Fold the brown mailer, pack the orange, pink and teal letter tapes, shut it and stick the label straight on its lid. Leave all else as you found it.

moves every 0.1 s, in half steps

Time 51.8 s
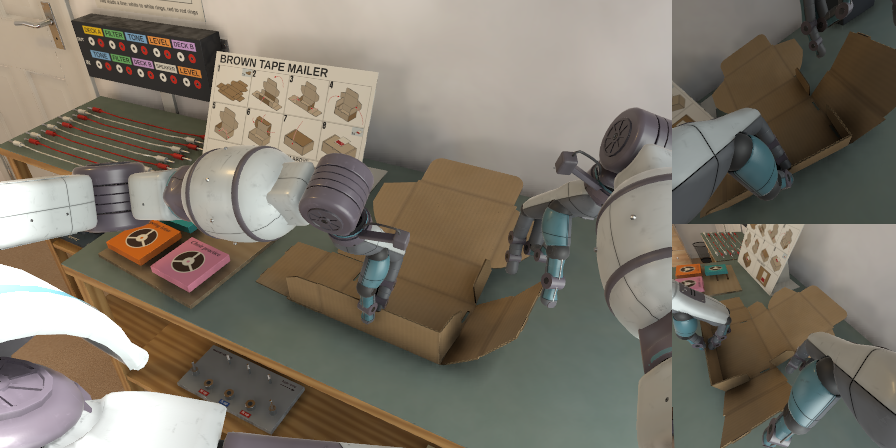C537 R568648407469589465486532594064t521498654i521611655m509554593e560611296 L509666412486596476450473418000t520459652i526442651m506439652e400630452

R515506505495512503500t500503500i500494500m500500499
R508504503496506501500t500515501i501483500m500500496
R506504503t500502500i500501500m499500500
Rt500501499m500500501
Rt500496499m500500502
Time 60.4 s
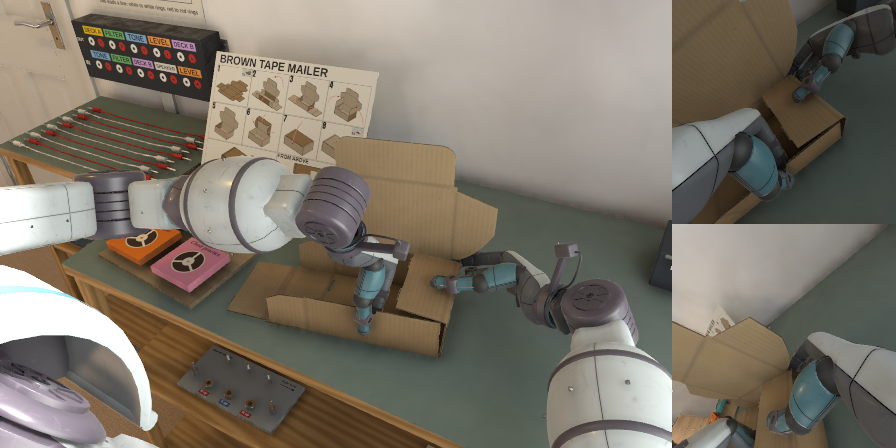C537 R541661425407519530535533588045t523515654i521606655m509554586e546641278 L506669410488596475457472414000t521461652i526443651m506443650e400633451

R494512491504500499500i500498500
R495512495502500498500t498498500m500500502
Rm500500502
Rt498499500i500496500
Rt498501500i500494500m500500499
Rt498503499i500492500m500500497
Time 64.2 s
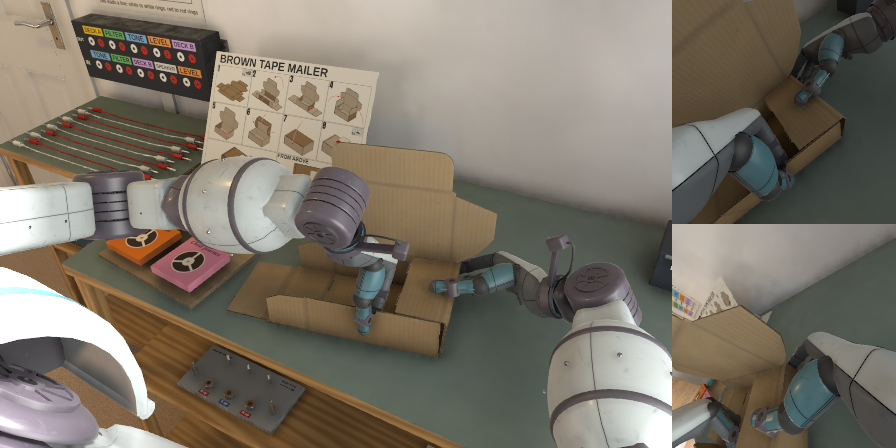C537 R541667425406532512523532592051t546508652i524604655m509556579e547641288 L506669409488596475457472414000t521460652i526442651m506443650e400633451

Rt478524499i499481498
Rt478523500
R499536496501498494500t478522500i499483499
R500524498498494489500t478521500i499484499
R500512500497492483500t477519500i499486499
R500500502497492481500
R502492502498492479500t480518500
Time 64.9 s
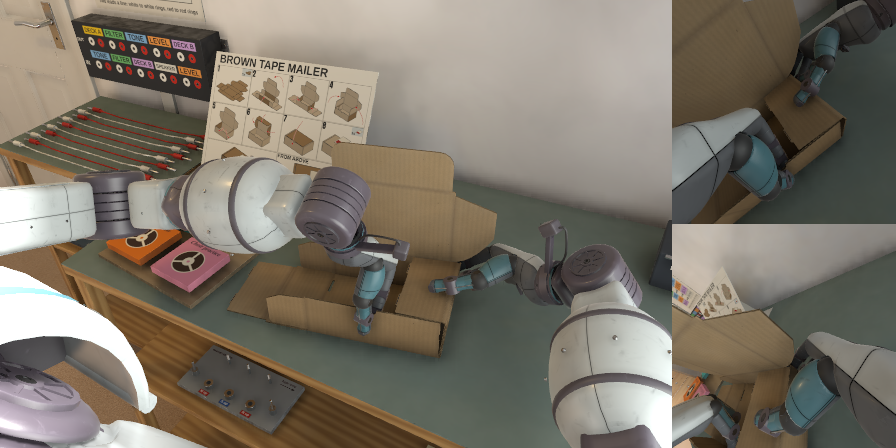C537 R540665425409541507521532592050t539510653i521605654m509556579e549638289 L506669409488596475457472414000t521460652i526443651m506443650e400633451

R504492503499492482500t482516500i501486500e513474504
R504498501501492484500t485512500i501489500
R504508501501494484500t487508500i501493500
R502516498502494486500t487505500i501495500
R502520498502494486500t487504500i501497500m500500502
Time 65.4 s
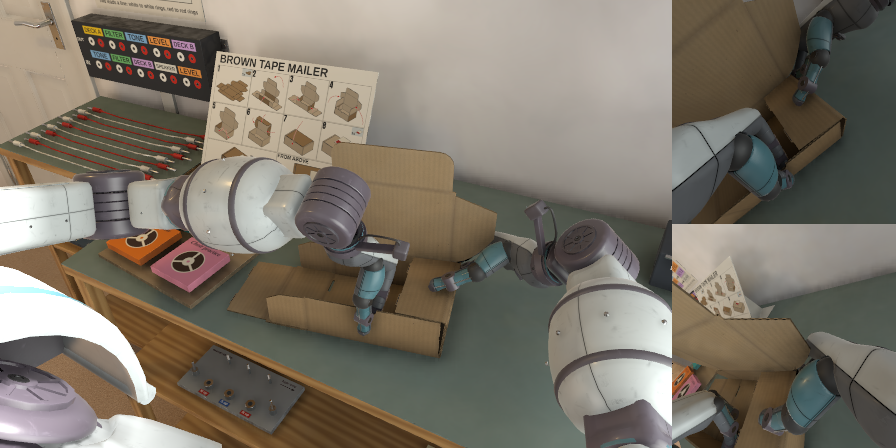C537 R540663425414552502521531593047t536513653i521604655m509556579e551633290 L506669409488596475457472414000t521460652i526442651m506443650e400633451

R502524498502496486500t487502500m500499504
Ri500498500m500499505
R501524496t485502500i500499500m500499505
Rm500500504
Ri500498500m500500504
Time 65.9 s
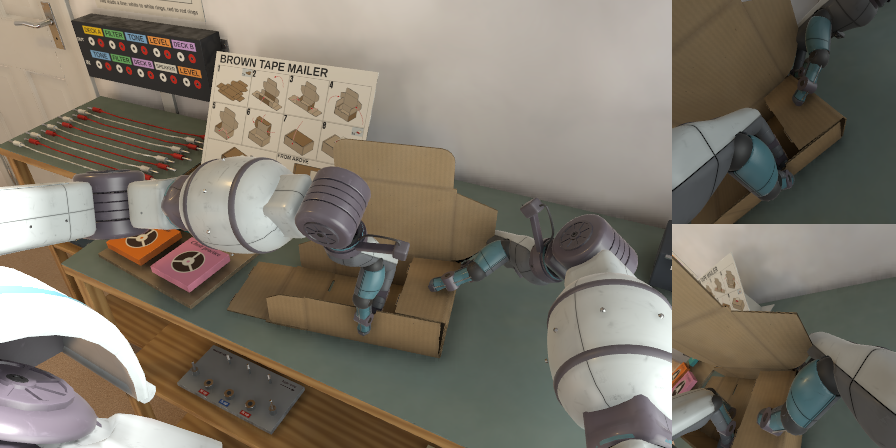C537 R541664425416554501521530593048t537512653i522606655m509554586e552632291 L506669409488596475457472414000t521460652i526443651m506443650e400633451

Rt484504500i500495500m500500501
R501524496503498496500t485505500i500494500m500500499
R503518496501504504500m500500497
R503512496501510516500i500495500m500500497 L502520500502500500500
R503506496500514522500t485503500i500497500
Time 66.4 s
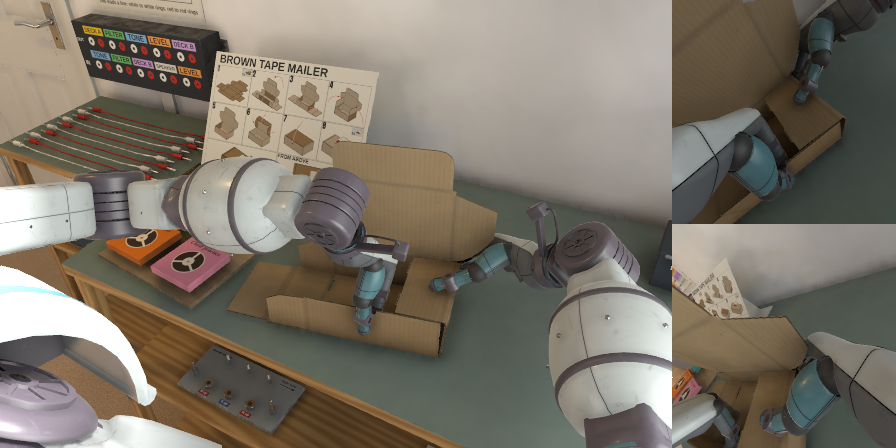C537 R540663425413549504522532592047t534513653i521605654m509554585e551633289 L506669409488596475457473414000t521460652i526442651m506443650e400633451

R505500495500516522500t488502500m500500501 L502520500502500500500
R507496497498514522500i500497500m500500502
R508494499494510523500t494500500i500498500m500500503 L502520500502500500500
R508496503490504523500m500500503 L502520500504500499500
R509498506486500522500m500500503
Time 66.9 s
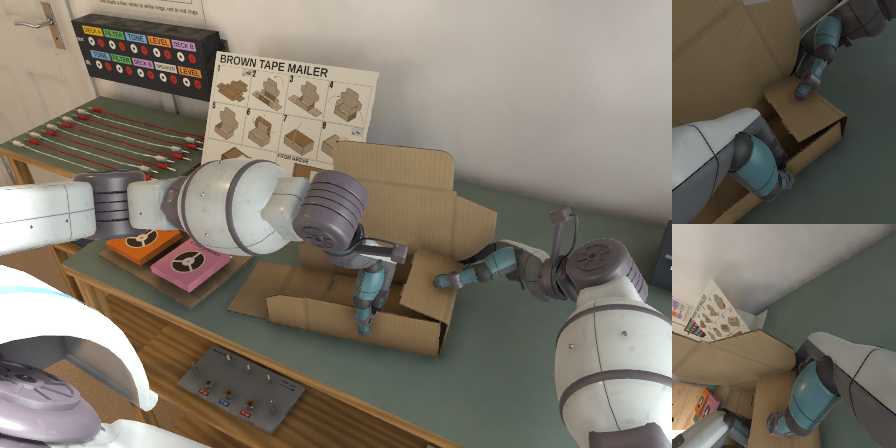C537 R541660425405528511523544587047t522513653i521607654m509554588e550636288 L506669409490597477457475413000t521460652i526443651m506443650e400633451

R507498505486500520500
R507496505487500518500t500502500i501495500 L502520500
R506500503490500512500t500503500m500500499
R504500503495500507500i500494500m500500498
Rt500501500i500496500
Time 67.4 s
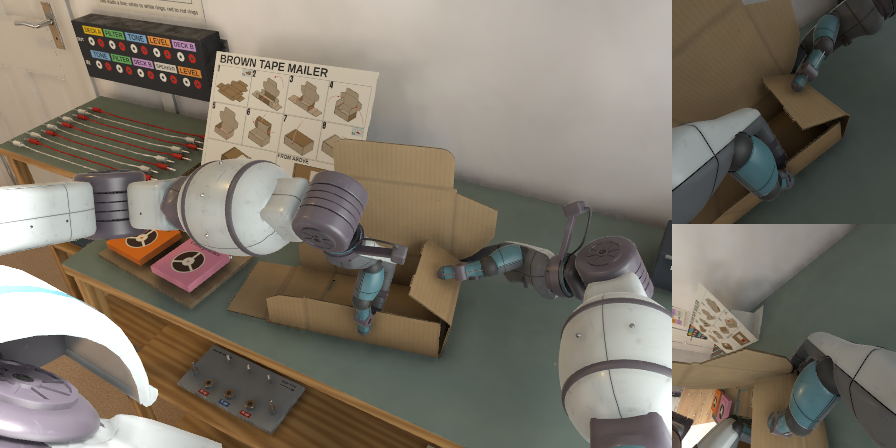C537 R542658426402517509517554582045t521515653i521606654m509554587e550636292 L506669409490597477457475413000t521460652i526443651m506443650e400633451

hold
Rt500499500i500497500
Rm500500501
Rt500499500i500498500m500500502
R500506500502500500500t500499500
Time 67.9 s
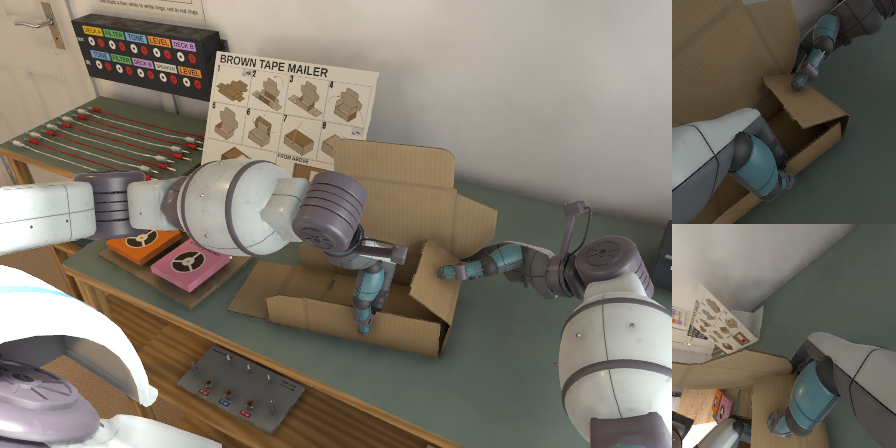C537 R542658426402517509517554582046t522514653i521607654m509554588e550636292 L506669409490597478457475413000t521460652i526443651m506443650e400633451

R498508498504502499500m500500502
R497512495509504497500m500500502
R497518493515506497500t499499500e493510472
R497522493517504495500
R499524494516502493500m500500501
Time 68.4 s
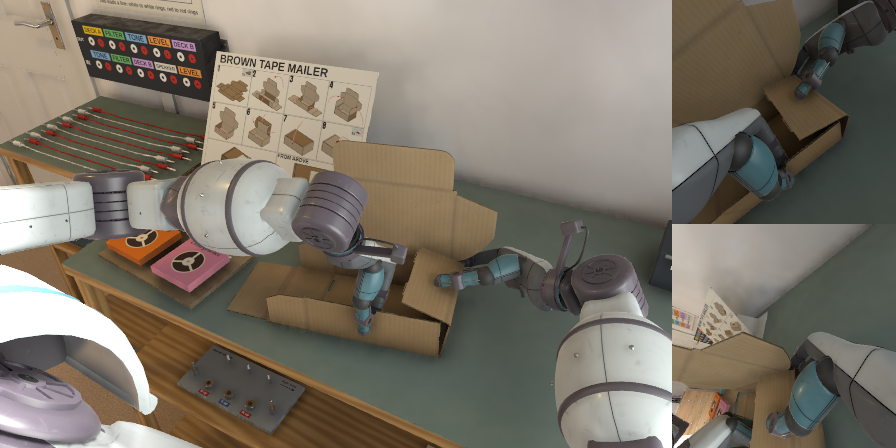C537 R541661425403520515522543587047t523513653i522607654m509554591e549638287 L506669409490597477457475413000t521460652i526443651m506443650e400633451

R499522496512498492500
R498522498506496491500
R500520498504496491500
R500520498504496491500
R500524498504496489500t494502500i499497501
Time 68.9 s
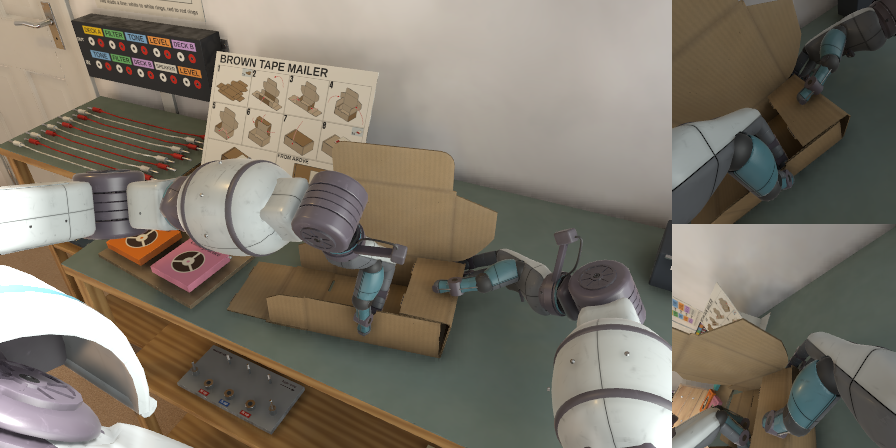C537 R541664424405526513523536590049t530511653i522607654m509554591e548639287 L506669409490597477457475413000t521460652i526442651m506443650e400633451

R498526498504496489500t493503500i500495501m500500498
R498528498506496489500t491506500i500493500m500500497
R496530497506496489500t489511500i500488500m500500496
R496528497504496491500t488518499i501482499m500500496
Rt486519499m500500496
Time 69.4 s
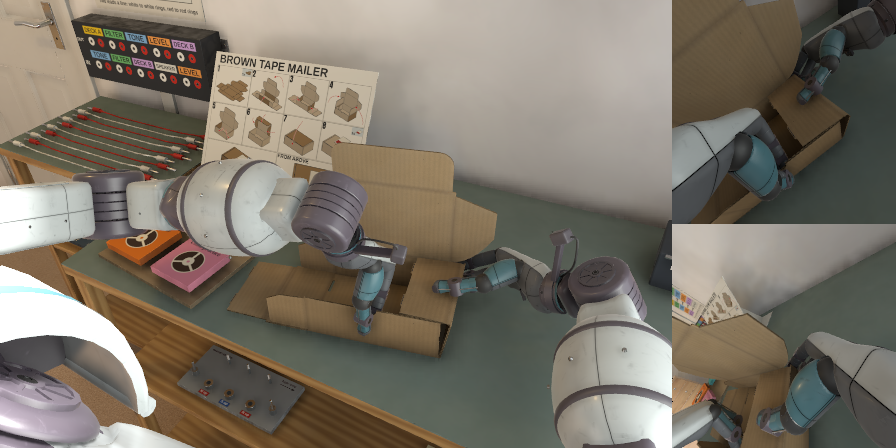C537 R542665424406533511522532592048t538511653i523604655m509554586e548639288 L506669409490597478457475413000t521460652i526442651m506443650e400633451

Rt485516499i500485499m500500496
Rt485514500i500488500m500500496
Rt484510500i499491500m500500496
R496518499496502499500t484509500i499492500m500500497
R496508501491504504500i499492500m500501497
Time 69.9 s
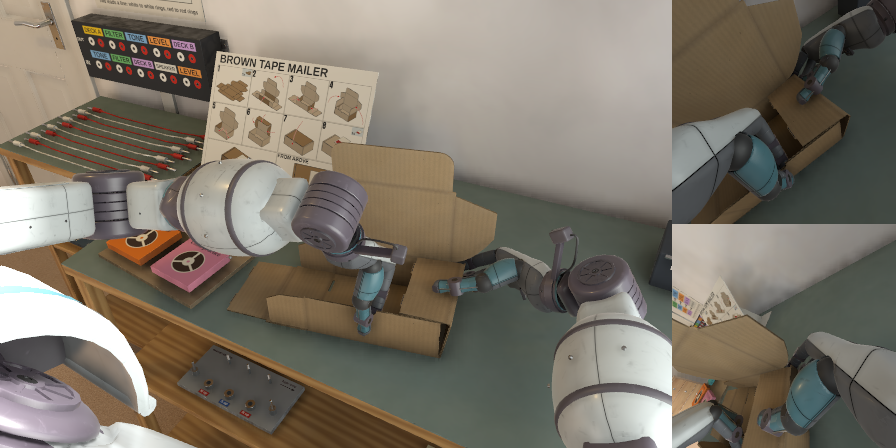C537 R541665424406532511522535591048t535511653i522605655m509554580e548639288 L506669409490597478457475413000t521460652i526442651m506443650e400633451

R497500506489504506500
R499494506489504506500t489511500i501490500m500501499
R499490506491506506500t492512499i501488499
R499488506493506507500i501489499 L502520498502500500500
R501492504497508508500t497504500i500492500 L500520498504500499500
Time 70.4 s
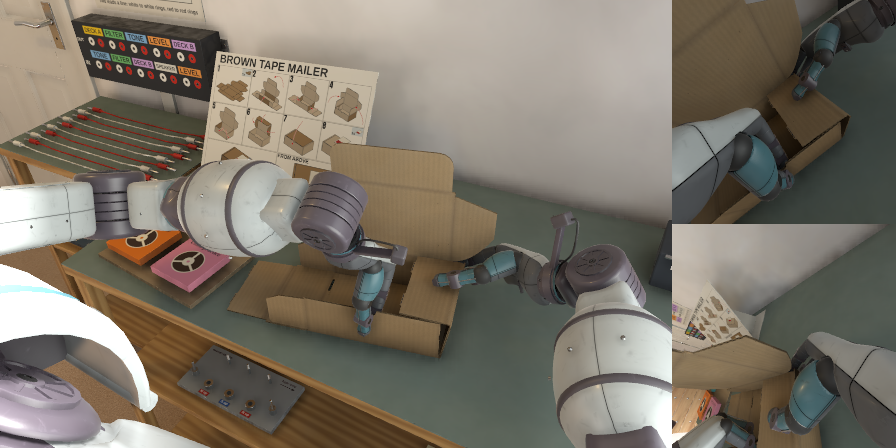C537 R541661426404526513524545586037t523520653i521601654m509556579e549637288 L506669409490597478457476413000t521460652i526443651m506443650e400633451

R501496504499510508500t498499500i500496500
R501500504501510508500t498497500i500499500m500500502 L502520500504502501500
R501498504501510506500t499497500i501500500m500499504 L502520500504500501500
R500500502499508504500m500499505
Rt499498500i500499500m500499505
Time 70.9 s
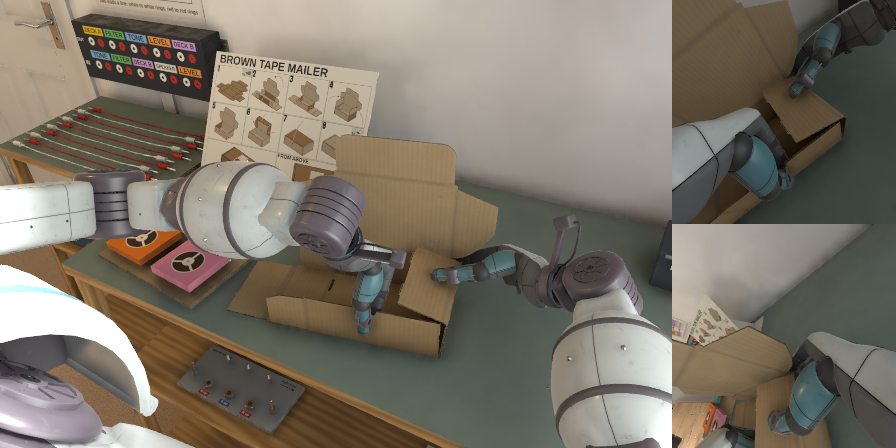C537 R541660427405521521529547584042t522516653i522603655m509554583e549637285 L506669409491598480457478412000t521460652i526442651m506443650e400633451

Ri500499500m500500505
R502504502t499498500m500500504 L502520500
Ri500499500m500500503
Rm500500502
Rm500500502
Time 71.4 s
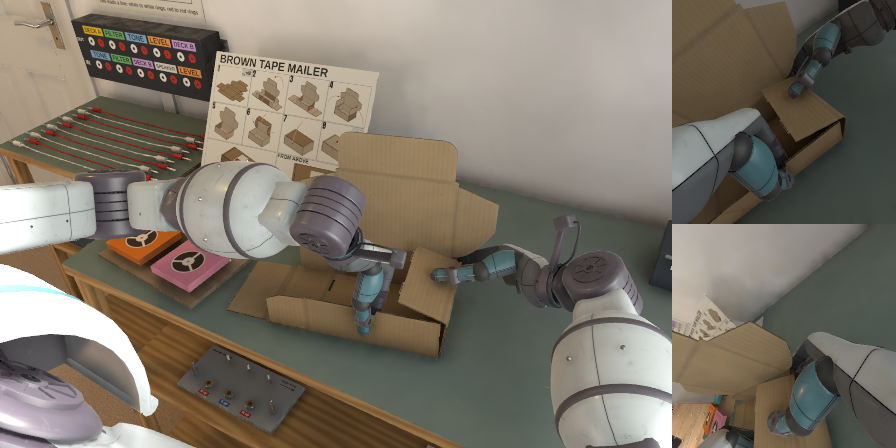C537 R541660427405521521529547584044t522515653i521605654m509554589e549637285 L506669409491598480457478412000t521460652i526442651m506443650e400633451

hold
R500508500505498497500m500500502e501498496
R498514498507496495500
R498516498509496494500t499499500
R498516498509496494500
R498516498508496491500
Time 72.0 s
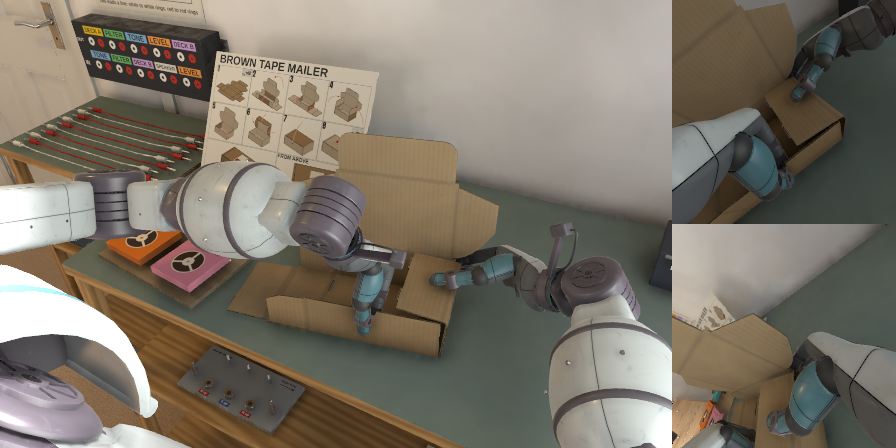C537 R540662427405524520528540587045t523515653i522605654m509554591e548638284 L506669409491598480457478412000t521460652i526442651m506443650e400633451

R500518498506494491500
R500518498506494491500
R500520498506494491500
R501520496504494491500
R501520496503494492500
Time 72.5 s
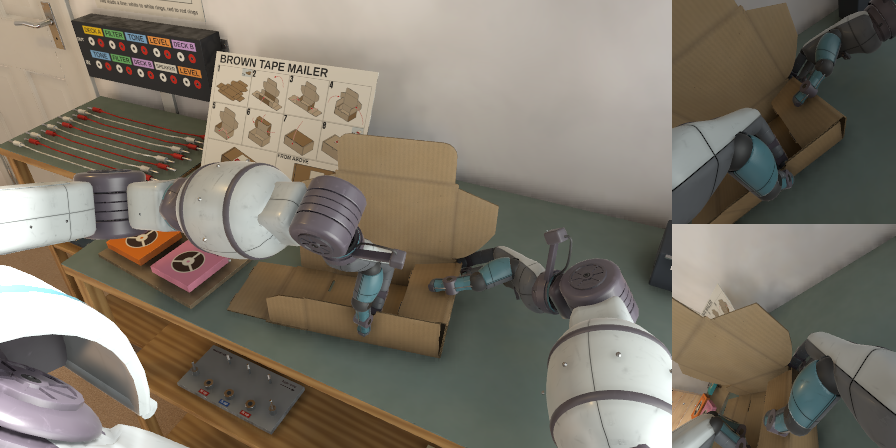C537 R540664426406530517527533590045t528515653i522605654m509554591e548639285 L506669409491598480457478412000t521460652i526442651m506443650e400633451

R501522496503494494500
R501524496501494496500
R501524496501494496500
R501526496
R501524496503496496500
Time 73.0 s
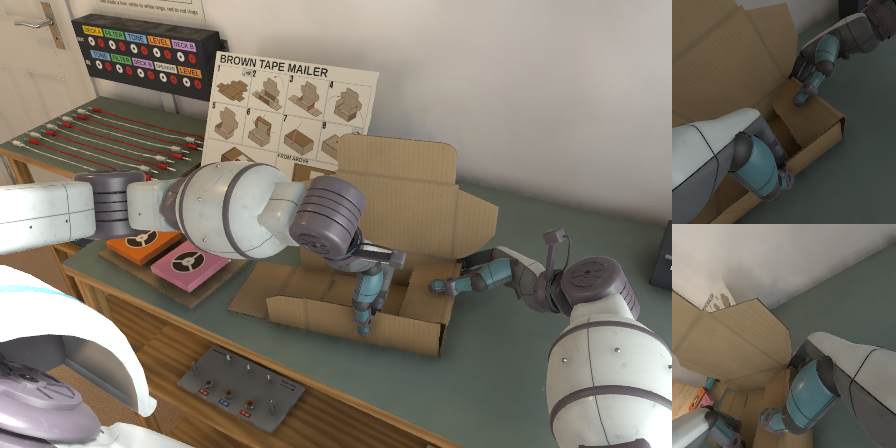C537 R540666426407533514524532592045t534514653i522606654m509554591e548640287 L506669409491598480457478412000t521460652i526442651m506443650e400633451

hold
R501522496
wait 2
R501522494
R499524492502496498500
R499526492
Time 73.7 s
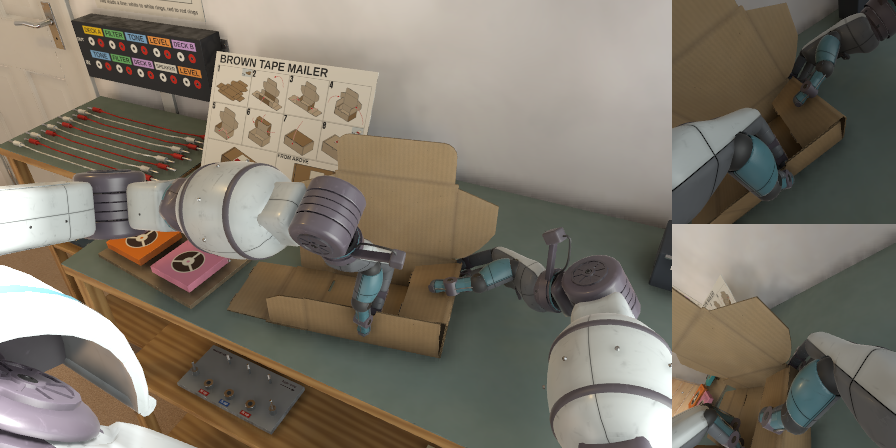C537 R540666425407534512523532592045t536515653i522607654m509554591e548640288 L506669409491598480457478412000t521460652i526442651m506443650e400633451

R499526492502496500500
R499526492502496500500
R500526490502494498500
hold
R499526492
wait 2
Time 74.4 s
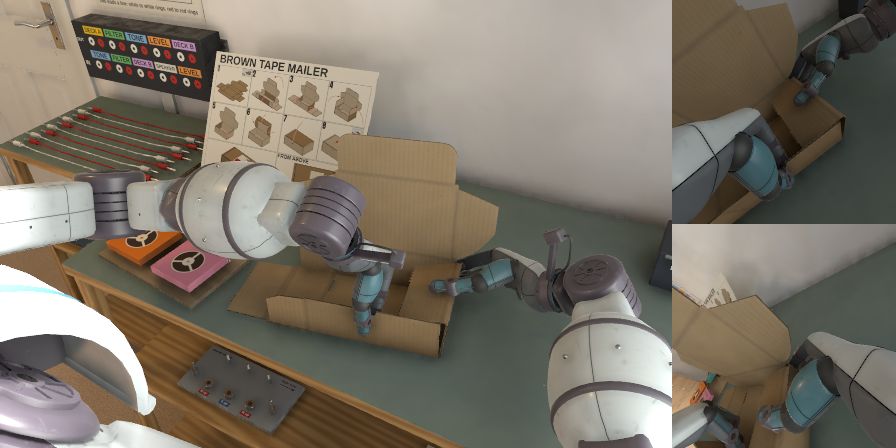C537 R540666425406534510521532592045t538516653i522608654m509554591e548640288 L506669409491598480457478412000t521460652i526442651m506443650e400633451

R499518492506498499500
R499510492509500497500
R499502494511500498500
R501496496513500498500
R500494498513502498500
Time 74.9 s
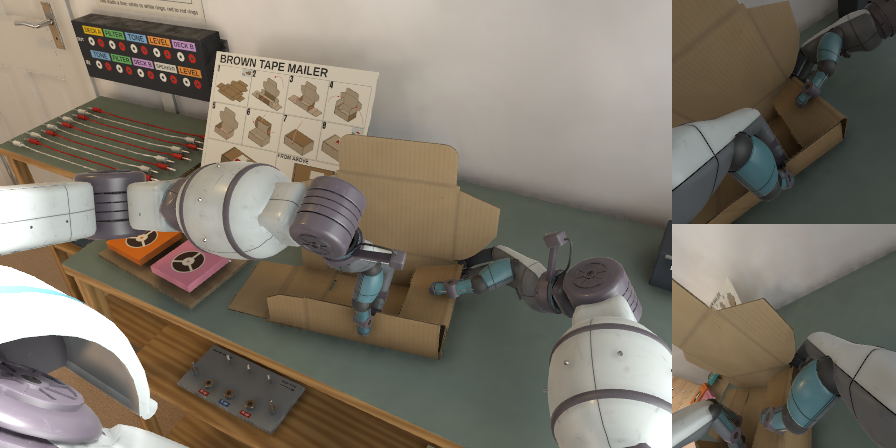C537 R540664425407535513523527593045t532515653i521607654m509554591e547640286 L506669409491598480457478412000t521460652i526443651m506443650e400633451

R500492498511500498500
R501496496508498499500
R501502496
R502512498
R502518500500496500500
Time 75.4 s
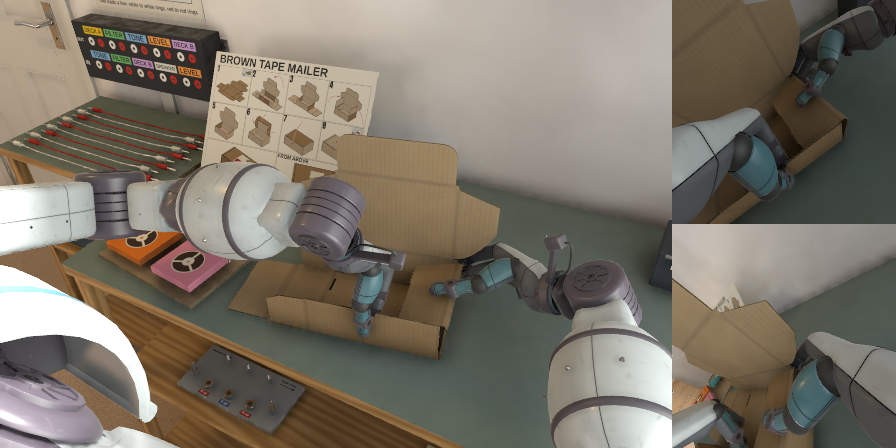C537 R540663424407534515524524594045t530515653i521607654m509555591e547641284 L506669409491598480457479412000t521460652i526443651m506443650e400633451

R502522500496494501500
R502522498496494501500
R500524498496494501500
R500530498496494501500e501500508
R502532498496494501500
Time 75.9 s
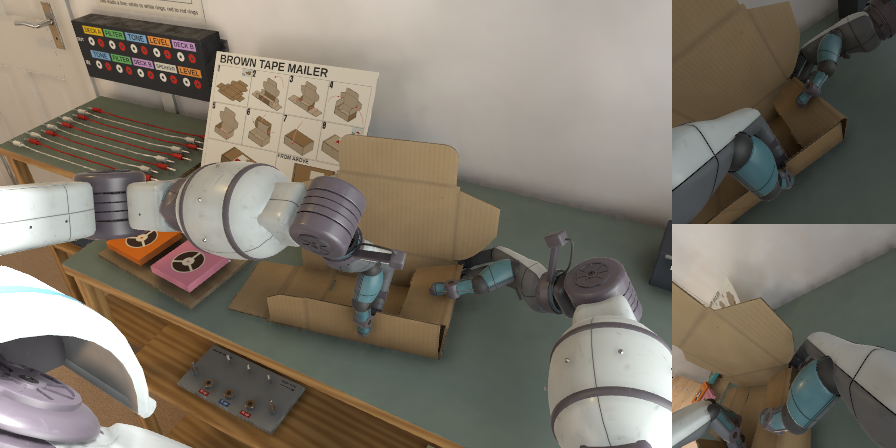C537 R540666425406534511521530593047t535514653i522607654m509554591e547640287 L506669409491598480457478412000t521460652i526442651m506443650e400633451

R502532498496494499500
R500530498498496500500t486502500i500495500
Rt485505500i500493500m500500499
R501524496t485508500i500491500m500500496
hold
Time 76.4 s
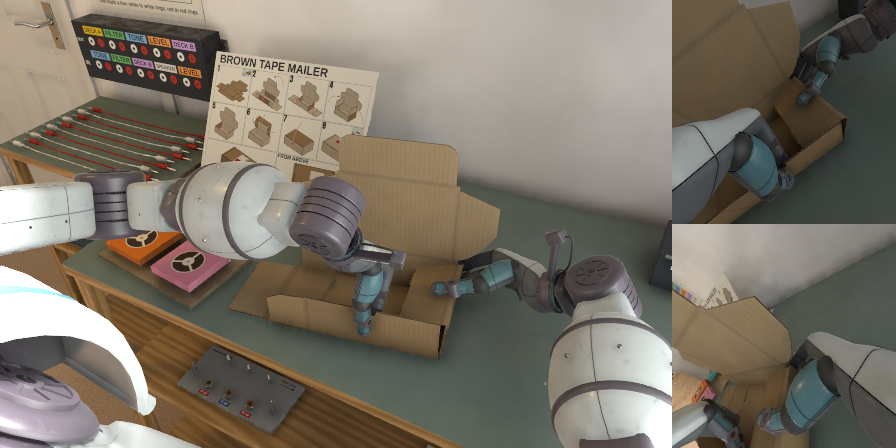C537 R540667425406533509520532593048t538512653i522606654m509554590e548640289 L506669409491598480457478412000t521460652i526442651m506443650e400633451

R501522496t484507500m500500496
R501516496504500499500t484506500m500500496
R500510498504502499500t484504500i500494500
R500502498506502501500i500495500
R500498498506502501500t485502500i500496500m500500501
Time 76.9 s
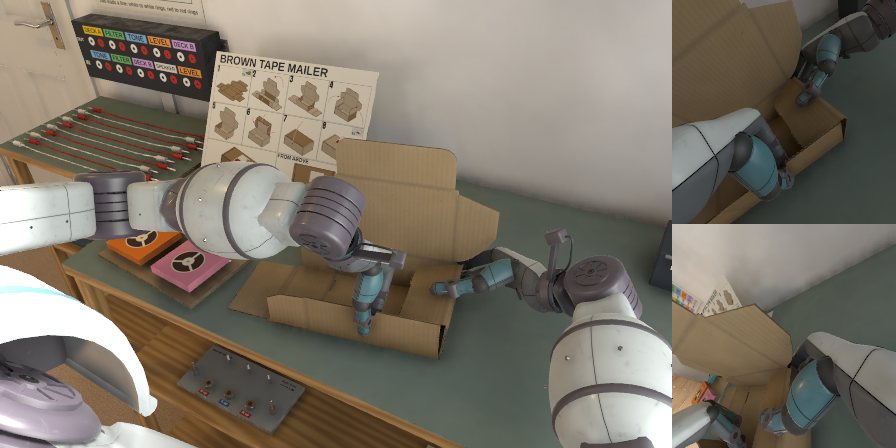C537 R540666425406533510521531592046t534514653i521605654m509554584e548639288 L506669409491598480457478412000t521460652i526443651m506443650e400633451

R498496498506502501500m500500503
R498492498506502501500i500497500m500500503
R500488498506502499500t490500500m500500503
R500488500506502499500m500500503
R500494500504500501500
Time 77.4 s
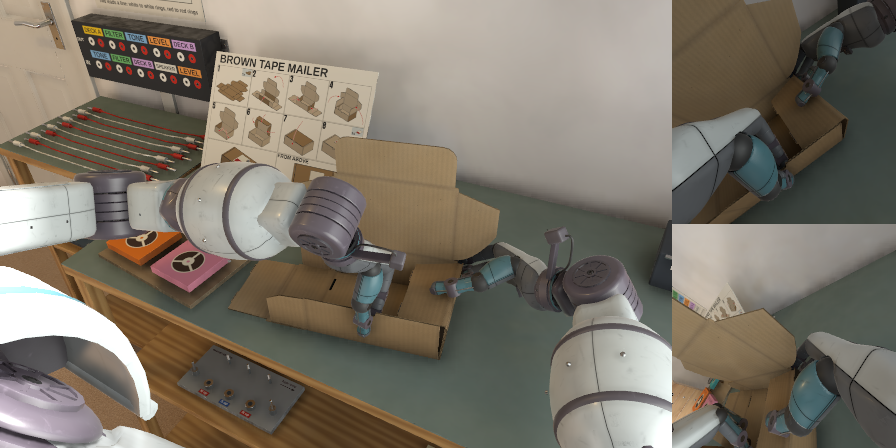C537 R540662424407533515525529592045t525514653i521606654m509554588e548639284 L506669409491598480457478412000t521460652i526443651m506443650e400633451

Rm499500502
hold
R500504502
Rm500500501
R500504500i501497500 L503520505498502502500
R500506498m500500501 L503520505495502503500
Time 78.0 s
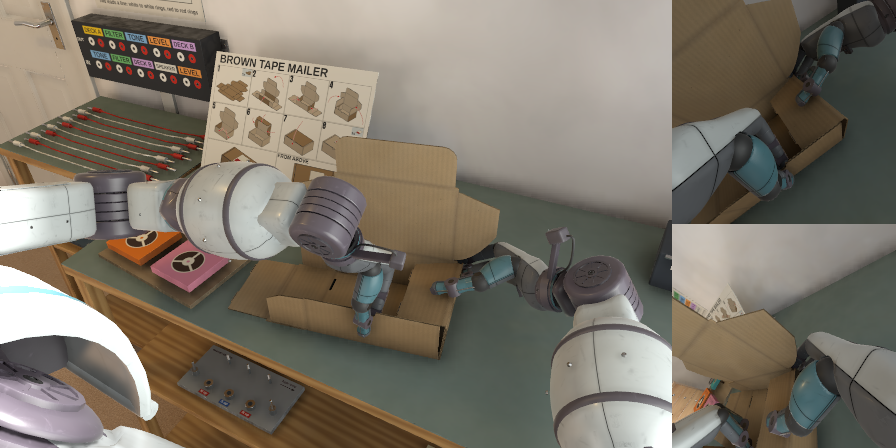C537 R540662424407532515525529592046t524514653i521606654m508554590e548639284 L506669409491597480457478413000t521460652i526443651m506443650e400633451

R500508498502496498500 L503520507495500503500
R500510498 L503520507495500503500
R500514498500496500500t497499500 L503520507495500503500
R500518498498496500500
R500522498
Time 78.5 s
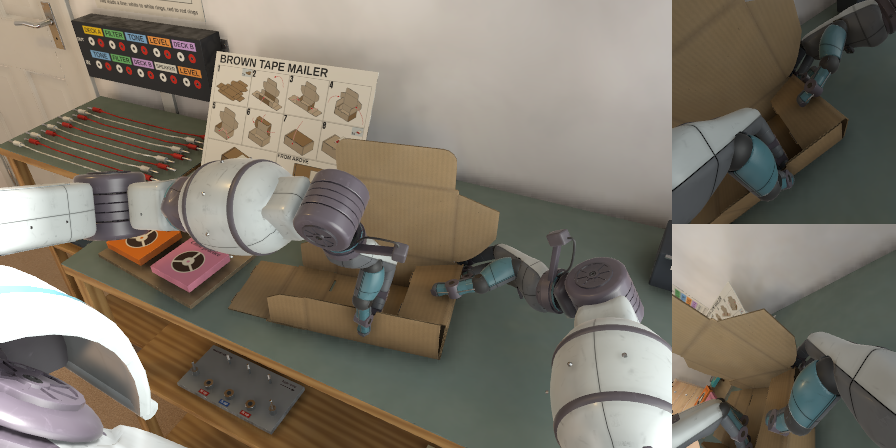C537 R540663424406533514524528593045t526516653i521608654m508555591e548639285 L506669409489596476457473414000t521461652i526443651m506443650e400633450

R500526498498498500500
R500530498496498499500
R500530498
R500532498498498498500
R500534498498498498500
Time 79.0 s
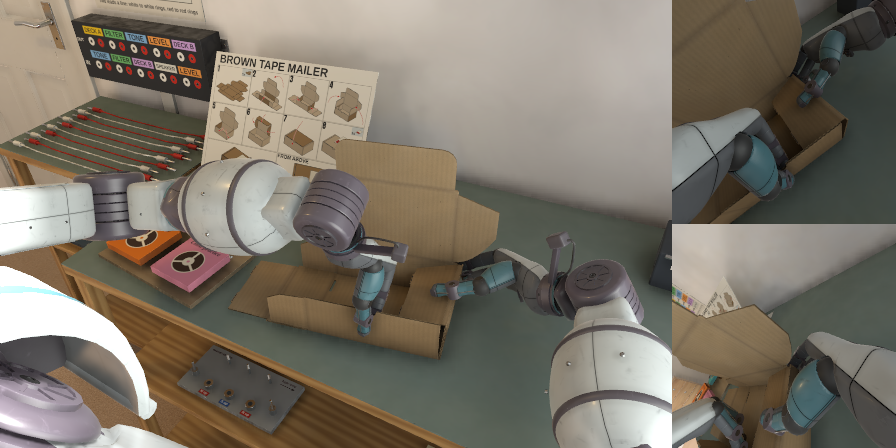C537 R541666424406533512523531592047t534513653i522607654m508554591e547640286 L506669409489596476457473414000t521460652i526443651m506443650e400633450

R500532498
Rt485502500i499495500
R498524498502498498500t484506500i499492500m500500498
Rt484507500m500500496
hold
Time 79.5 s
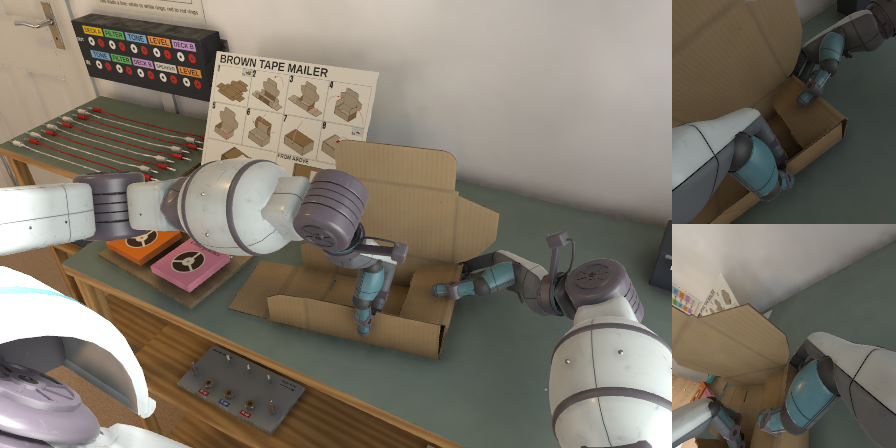C537 R541667424406533511522532592048t537512653i522606654m508554589e548640287 L506669409489596476457473414000t521460652i526443651m506443650e400633450

Rt484506500m500500496 Lt503473491
Rt484505501i500494501 Lt501486497i502506498
Rm500500499 Lt500501500i500501500
Rt484504500i500495500m500500501 L502518502i499499500m500499500
Rt484508500i500492500 Li499499499
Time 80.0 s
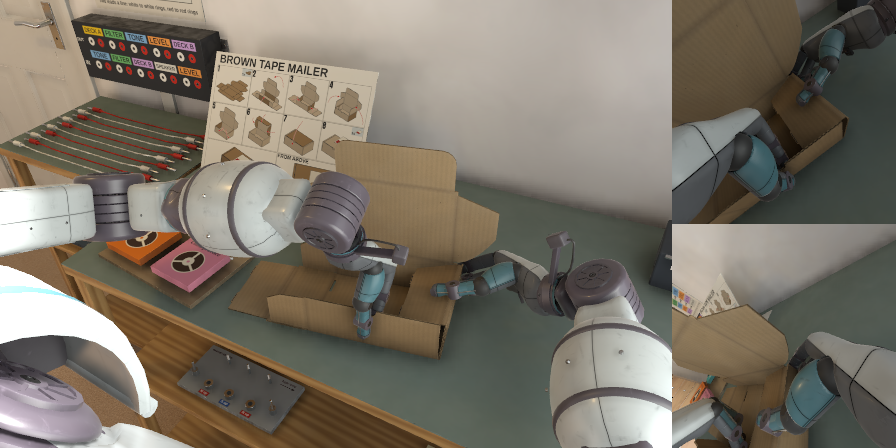C537 R541667424406533511522532592049t538510653i522605655m508554586e548640287 L506671409489596476457473414000t521463653i526442652m506443650e399634450

Rt485515499i501487499m500500499 Lt500500499m500498500
Rt485520499i501482499m500500497 Li500498500m500497500
Rt485517499i501485499m500500496 Lt500504500i499493501m500493501
Rt484513500i500488500m500500496 Lt500508501i500483502m499485503
Rt484510500i500491500m500500496 Lt500510501i501480503m500484503
